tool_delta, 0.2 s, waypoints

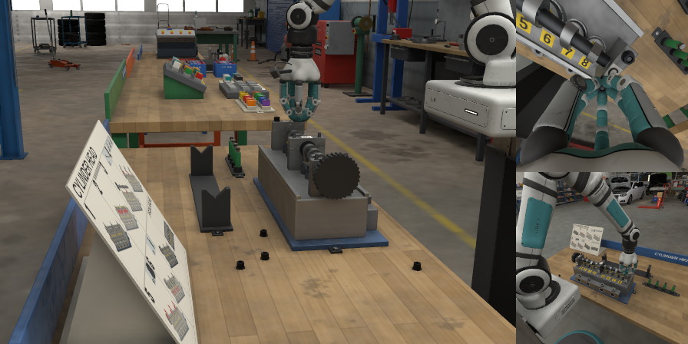R 112 275 1584, 0 100 0, 16 0 99, 12, tips 0 -13 147, 13 -5 147, 9 11 148, -8 12 147, -14 -4 147. Base. Camera 466, 0 26 96, 100 -1 0

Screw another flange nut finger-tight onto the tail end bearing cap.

R500499501501500534499t500499499i500500499m499500499r501500500l505502500 B500500500
